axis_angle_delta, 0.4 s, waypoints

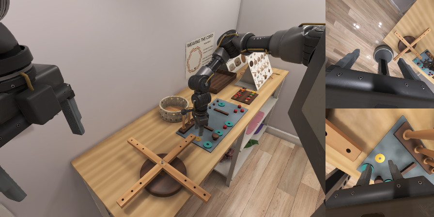R 412 -390 875, 0 0 -100, 48 -88 0, 47. L 587 236 1352, 0 0 -100, 0 -100 0, 110. Camera 367 357 1552, 25 -78 -58, -96 -28 -5

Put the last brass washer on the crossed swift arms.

right position: -0.1 -0.1 -5.5; rotation: 0.03 -0.05 -1.00 6.1
left position: 0.0 0.0 0.0
